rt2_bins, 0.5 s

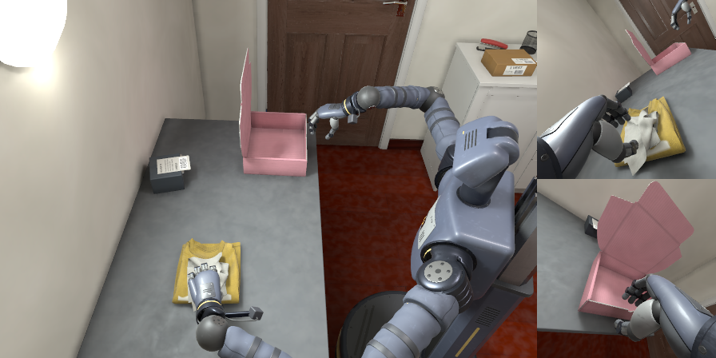R 524 -287 965, 17 0 -99, 99 1 17, 39, tips 15 20 124, 21 74 125, 4 74 125, -13 75 122, -28 76 109. L 612 366 900, 29 -40 -87, -52 69 -50, 38, tips 15 -21 124, 21 -73 125, 4 -74 125, -13 -74 122, -28 -76 109. Base. Camera 255 853 1879, 27 -66 -70, -92 -39 1

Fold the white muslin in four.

0 128 128 128 128 128 128 151 128 128 128 128 128 128 128 128 128 128 128 128 128 128 128 123 110 145 139 135 197 151 128 129 128 128 127 128 128 128 128 128 128 128 128 128 128 128 128 128
